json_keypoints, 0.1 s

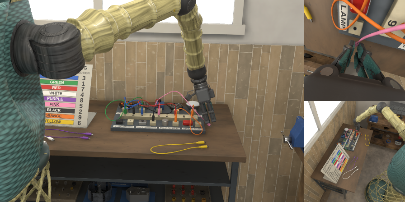R 805 -623 56, -12 -32 -94, 99 2 -14, 11. Base. Camera -932 -658 775, 92 16 -35, 18 -98 2
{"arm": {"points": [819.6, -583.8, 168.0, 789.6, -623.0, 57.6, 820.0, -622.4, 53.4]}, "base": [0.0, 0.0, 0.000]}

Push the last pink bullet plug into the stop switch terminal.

{"arm": {"points": [813.0, -584.8, 221.6, 793.4, -620.5, 108.3, 813.4, -620.3, 106.5]}, "base": [0.1, 0.0, 0.000]}
